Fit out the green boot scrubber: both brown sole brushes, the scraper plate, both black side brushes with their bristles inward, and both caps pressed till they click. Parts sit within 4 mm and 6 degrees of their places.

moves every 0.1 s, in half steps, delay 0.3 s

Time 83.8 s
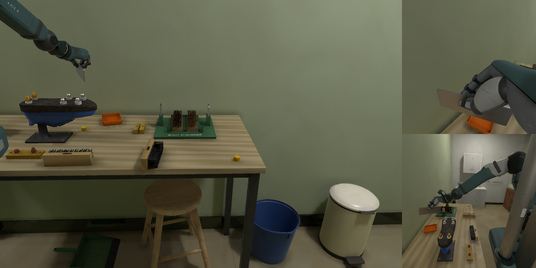C524 R376557558466567566586495550000t515540624i521553625m504554625e349479435

B572498468
B574498467
B574498467
B575497466
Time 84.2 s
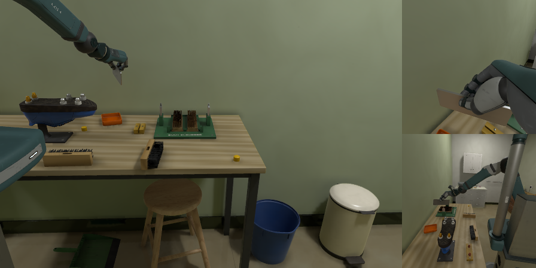C524 R419557550472567569591495542000t515540624i521553625m504554625e381479430

B574497467
R500496497 B573498468
B570498470
B569498469
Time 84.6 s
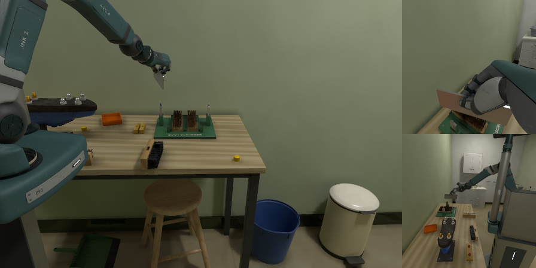C524 R465557537479567571594495533000t515540624i521553625m504554625e415479422

B565498470
B561498473
B557498475
B552499478
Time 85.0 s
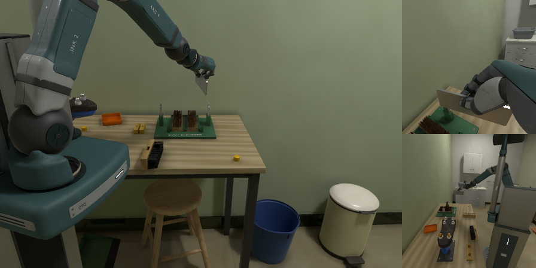C524 R507556520486567573597495523000t515540624i521553625m504554625e447479410

R499498498 B547499480
B542499481
R497498500 B535499484
B529499488
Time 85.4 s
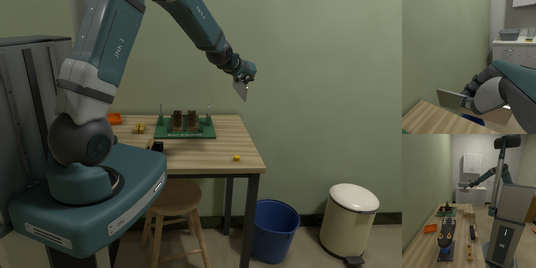C524 R541556504491567574599495516000t515540624i521553625m504554625e472479399

B522499491
B516499494
B509499496
B504500500
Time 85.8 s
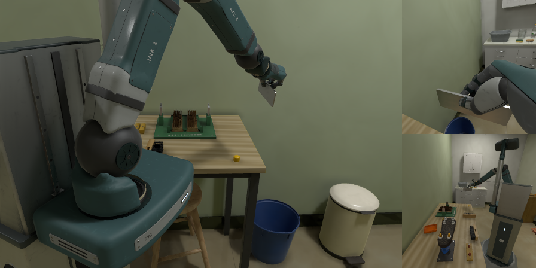C524 R561557492495567574599495511000t515540624i521553625m504554625e487479390

B505500505
B512500513
B520500522
R503498498 B528500532
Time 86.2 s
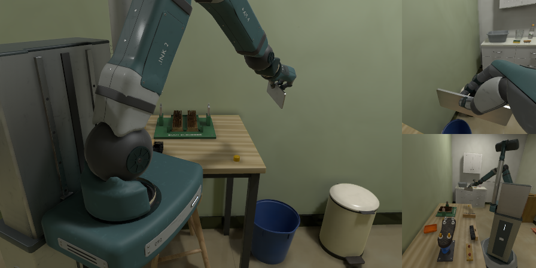C524 R566557489496567574599495510000t515540624i521553625m504554625e492479388

B535501541
R498498501 B541502549
B546502555
B552503560
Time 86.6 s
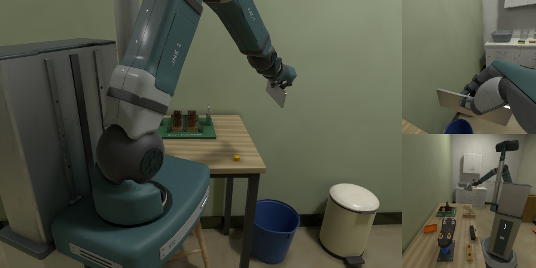C524 R567557491492567574599495515000t515540624i521553625m504554625e497479387

R499498498 B557504567
B562504572
R500498500 B565505573
B568505577
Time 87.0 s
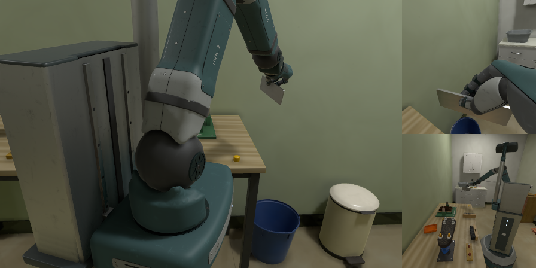C524 R563556501479567571594495532000t515540624i521553625m504554625e516479386

B571506580
B573506580
B574506582
Ri500491497 B574506581
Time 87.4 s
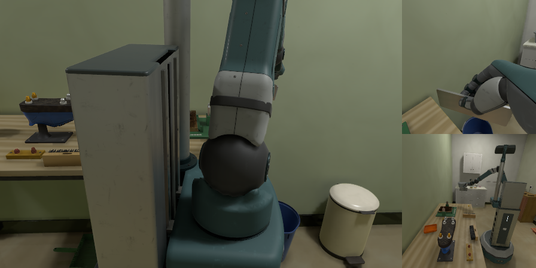C524 R558556511465567566586495550000t515540624i521553625m504554625e531479388

B574506581
B573506579
R500498500500500500500 B570506576
B568506574
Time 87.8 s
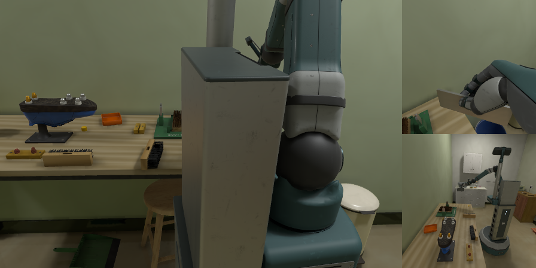C524 R549556521450567556572495569000t515539624i521553625m504554625e553479395

B564505569
R502498499 B560505564
B555504559
B550504553
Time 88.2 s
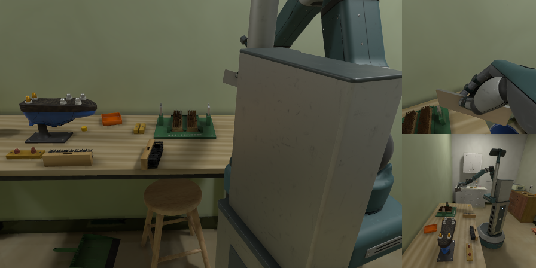C524 R539556529439567542553495584000t515539624i521553625m504554625e572479407

B545503548
B539503540
B533502533
R502496499 B525502524
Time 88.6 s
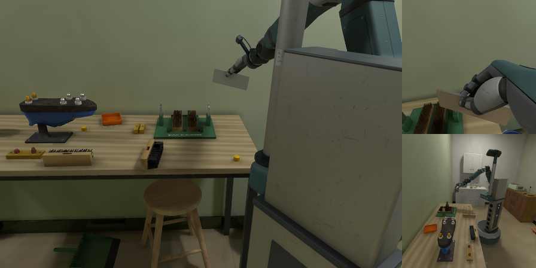C524 R529557533432567530537495593000t515539624i521553625m504554625e585479420

B518502516
R502496499 B511501509
R502498499 B504501502
hold
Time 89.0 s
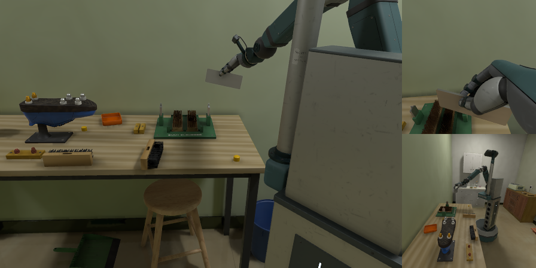C524 R524557535429567523526495596000t515539624i521553625m504554625e591479429

hold
hold
hold
hold
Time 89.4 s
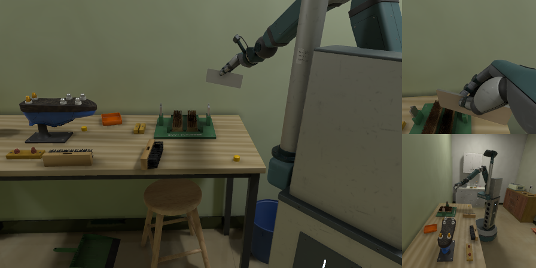C524 R524556536429567522525495597000t515539624i521553625m504554625e593479430

hold
hold
hold
R483520500502496499500 B500500500
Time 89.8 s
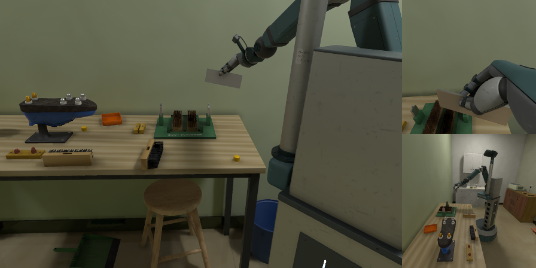C524 R524556536429567522525495597000t515539624i521553625m504554625e592479430

R461542502503492498500
R442564506504488495500
R430576507505486496500
R426582505505486496500
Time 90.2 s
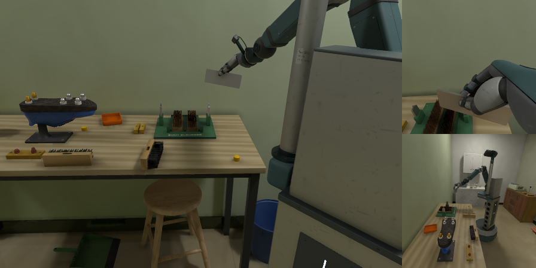C524 R522558536429567521524495597000t515539624i521553625m504554625e591479431

R426582505505486496500
R426580505506486495500
R426580505506486495500
R429580506505488496500
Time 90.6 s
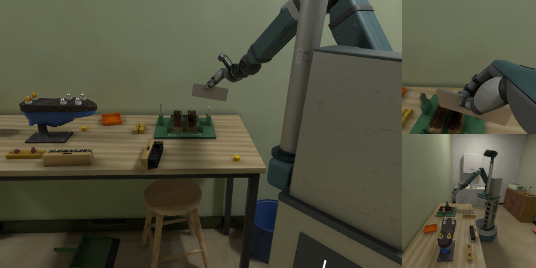C524 R508574537429569517515491599000t515539624i521553625m504554625e582488442

R434574505505488496500
R447560503506490498500
R461542502504494499500
R481520502
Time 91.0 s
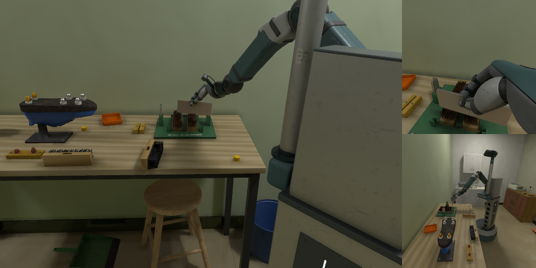C524 R493591538430571512505487599000t515539624i521553625m504554625e570502451

hold
hold
R502496499
R500498500
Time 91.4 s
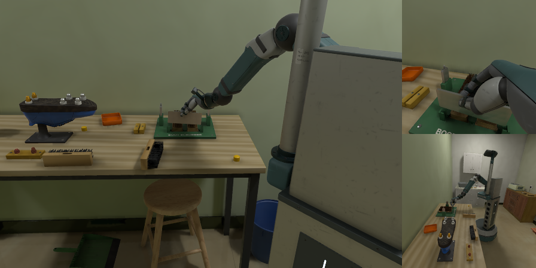C524 R484602539431571511500485599000t515539624i521553625m504553625e564512454

R501504502499498496500
R503510500498498494500
R503514500
R503516500
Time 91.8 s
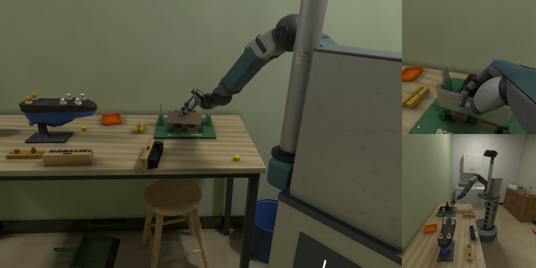C524 R484602539431571511500485599000t515539624i521553625m504553625e564512454

R504510499502500499500
R507504500
R506502501498500497500
R502504503494500495500
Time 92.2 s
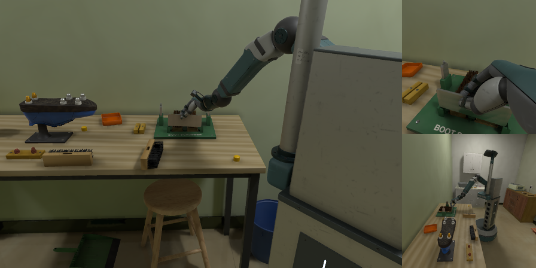C524 R484605539432573510499486599000t515539624i521553625m504553625e564514455

R498508504492500493500
R498512504492500493500
R498516504
R500518503
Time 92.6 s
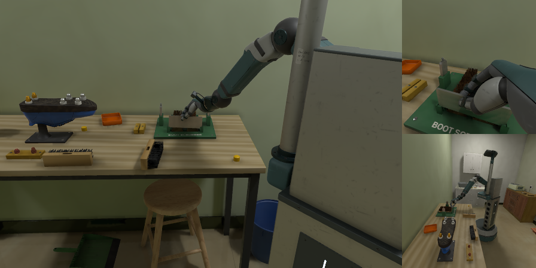C524 R485607539435575508498488599000t515539624i521553625m504553625e563515456

R500512500
hold
hold
hold
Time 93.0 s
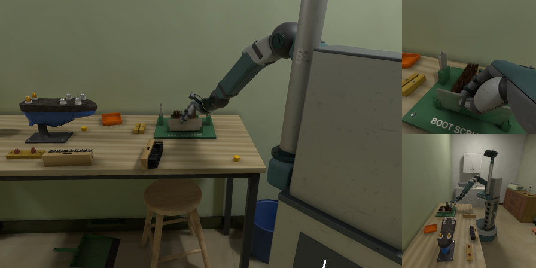C524 R484611540436577506498491600000t515539624i521553625m504553625e563517457

R500498500t501508497i499495498m500497498
Rt500501500i500500501m500500501
Rt500498500i500502500m500502500
Rt500496500i500505500m500504500
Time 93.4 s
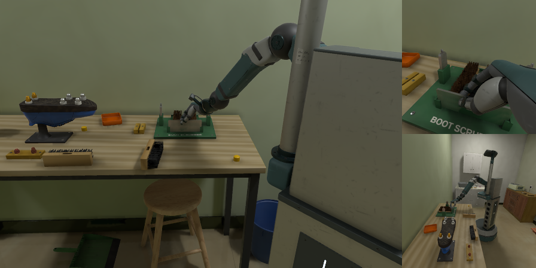C524 R484611540436577506498491600000t515539624i521553625m504553625e562518457

Rt501495499i500509499m500507499
Rt501495500i500510500m500506500
Rt500498500i500505500
hold
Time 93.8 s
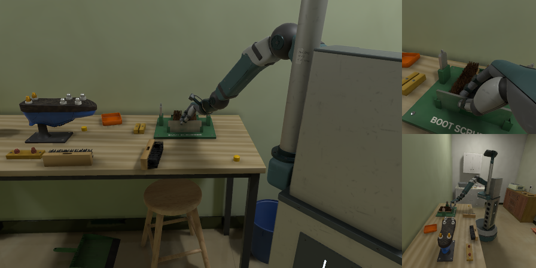C524 R484611540436577506498491600004t515536624i521554625m504555625e562518457

Ri500499500
hold
hold
hold
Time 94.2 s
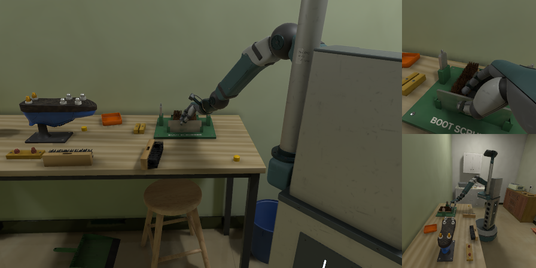C524 R484611540436577506498491600014t515532624i521562625m504561625e562518457

hold
hold
R500480500
R502460499
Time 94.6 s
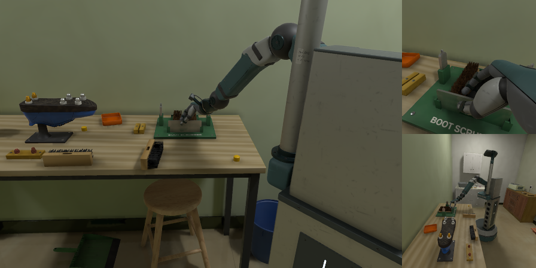C524 R484611540436577506498491600014t515532624i521562625m504561625e562518457

R508446487497500500500
R514448472494502499500t500493500i500507500m500507500
R523466445493502500500t500481500i500519500m500517500
R532488423490500500500t500472500i500527500m500523501
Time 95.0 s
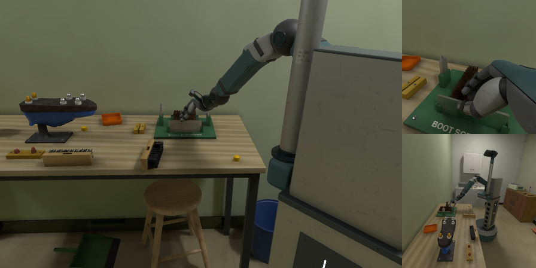C524 R484606540436577506498491600014t515532624i521562625m504561625e563515456

R537500412488500501500i500521500m500520500
R538504411487502500500m500514500
R538510411487500500500
R537514412489500498500
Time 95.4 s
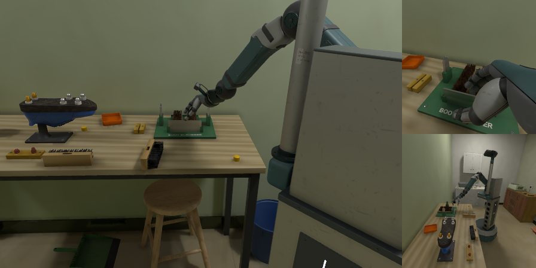C524 R490600527436577502499497600056t515511625i521584625m504580626e567503449

R533520415489500498500
R531524422490500500500
R524522439492500499500
R516516458494500499500
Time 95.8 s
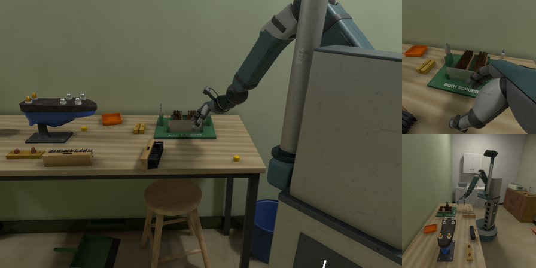C524 R498602509436577496500505600072t515503624i521590625m504590625e571494442

R506508478
R501502492
hold
hold
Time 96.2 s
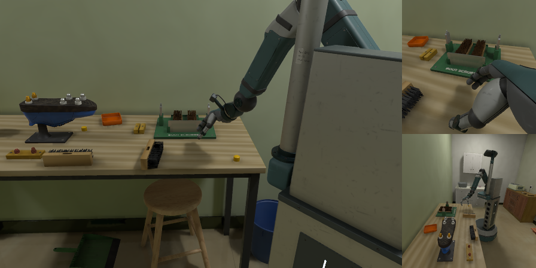C524 R503606497436576492500510600072t515503624i521590625m504590625e572491438

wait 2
B499500499
B496500496
B491500492
B485500488
R499500498 B480500484
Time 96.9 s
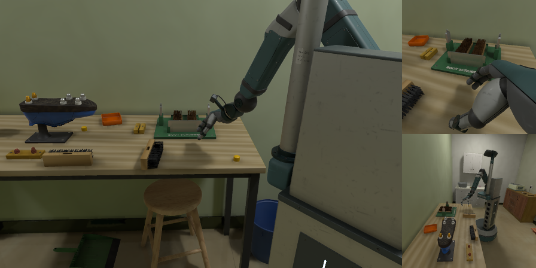C524 R503606497436576492500510600072t515503624i521590625m504590625e572491438

B475500480
R500500500 B471501475
B466501471
B461501468
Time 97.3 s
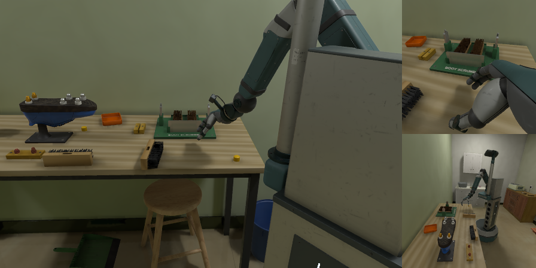C524 R503606496436576494503510599072t515503624i521590625m504590625e570491435

R500500500 B457501466
B453502460
B449502456
B446502454
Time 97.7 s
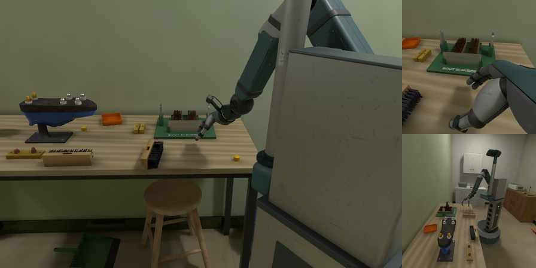C524 R502606495436576500512510599072t515503624i521590625m504590625e563491428

B443502451
B439503447
B436503445
R503500500 B433504442
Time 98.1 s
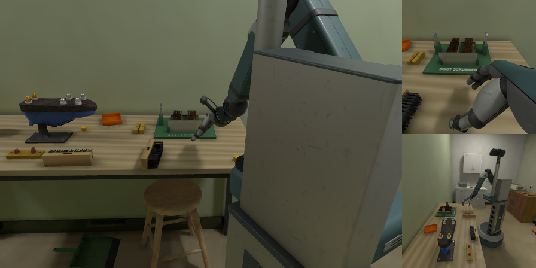C524 R500606493436576508524510597072t515503624i521590625m504590625e552491419

B431504441
B429504439
B428504439
B426505437
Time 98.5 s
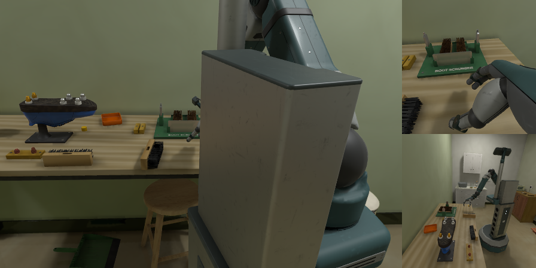C524 R497606491438577519540510591072t515503624i521590625m504590625e537491409

B424505436
B423505436
B424505436
B424505435
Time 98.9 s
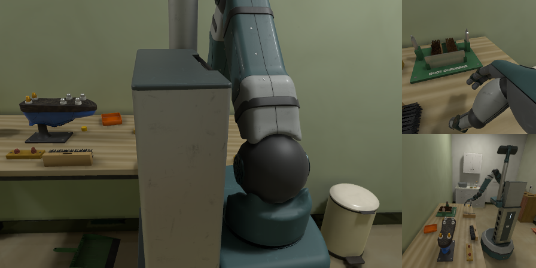C524 R495606489443577530556510582072t515503624i521590625m504590625e518491402

B424505436
B424505436
B425505436
B427505438
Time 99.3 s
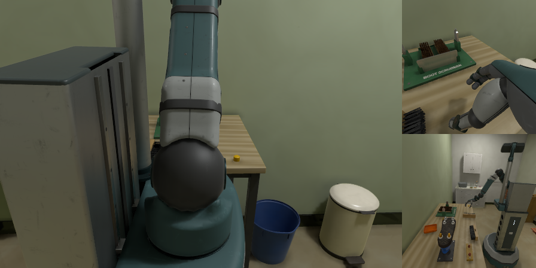C524 R491606488450577540571510570072t515503624i521590625m504590625e497491397

B429505440
B430505442
B433504445
R500500500 B435504448
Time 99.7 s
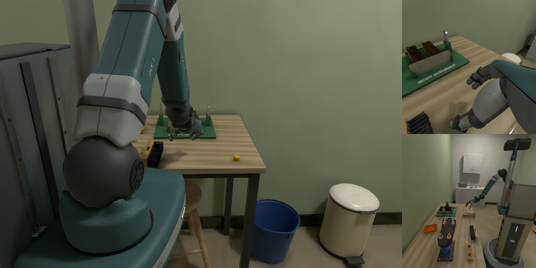C524 R487606487459577549583510555072t515503624i521590625m504590625e475491397

B438504450
B441503453
B444503456
B448502459
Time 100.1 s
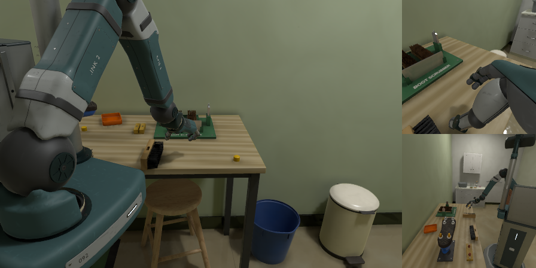C524 R483606487468577556592510539072t515503624i521590625m504590625e456491401

R500500500 B452502462
B456502466
B460501469
B464501475
